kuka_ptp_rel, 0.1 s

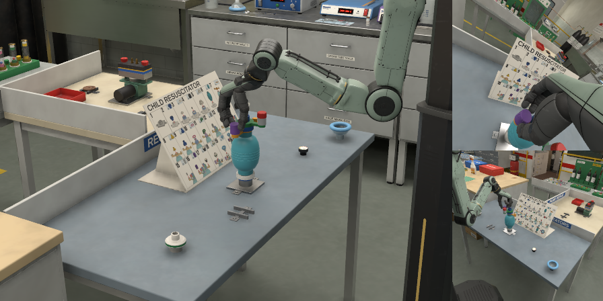R joints -40 0 118 -25 -90 37, 474 237 235, 0 -1 -100, 100 -7 0, 33, tips 19 30 148, 31 82 150, 8 82 150, -14 49 78. Torso joints 771. Base. Camera -982 1617 994, 68 -62 -39, -68 -73 -2

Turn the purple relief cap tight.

PTP_REL {A1 2.49, A2 -0.67, A3 0.82, A4 5.44, A5 2.11, A6 -8.53}
GRIP(33.1)
SET_ring({ring_x 0.0, ring_y 0.1, ring_z 1.5})
